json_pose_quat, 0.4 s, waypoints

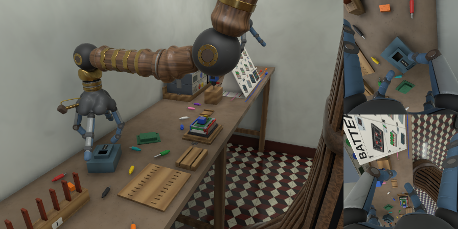R 401 -547 282, 0 1 -100, -63 78 0, 39, tips 0 -30 179, 145 0 159, 0 30 179, -143 0 160. L 651 237 98, 0 1 -100, 89 46 0, 61, tips 0 41 179, 145 0 159, 0 -40 178, -145 0 159. Base. Camera 34 820 513, 46 -80 -39, -88 -47 -5
{"right": {"position": [0.401, -0.547, 0.282], "rotation": [0.002, -0.333, 0.943, 0.003], "gripper": 0.039, "thumb": [0.000, -0.030, 0.179], "index": [0.145, 0.000, 0.159], "middle": [0.000, 0.030, 0.179], "ring": [-0.143, 0.000, 0.160]}, "left": {"position": [0.651, 0.237, 0.098], "rotation": [0.002, -0.521, -0.853, -0.002], "gripper": 0.061, "thumb": [0.000, 0.041, 0.179], "index": [0.145, 0.000, 0.159], "middle": [0.000, -0.040, 0.178], "ring": [-0.145, 0.000, 0.159]}, "base": [0.000, 0.000, 0.000]}

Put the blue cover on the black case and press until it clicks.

{"right": {"position": [0.401, -0.551, 0.278], "rotation": [0.002, -0.332, 0.943, 0.001], "thumb": [0.000, -0.029, 0.178], "index": [0.146, 0.000, 0.158], "middle": [0.000, 0.029, 0.179], "ring": [-0.147, 0.000, 0.156]}, "left": {"position": [0.650, 0.237, 0.097], "rotation": [0.001, -0.516, -0.857, -0.002], "gripper": 0.062, "index": [0.146, 0.000, 0.157], "middle": [0.000, -0.041, 0.178], "ring": [-0.146, 0.000, 0.158]}, "base": [0.000, 0.000, -0.001]}
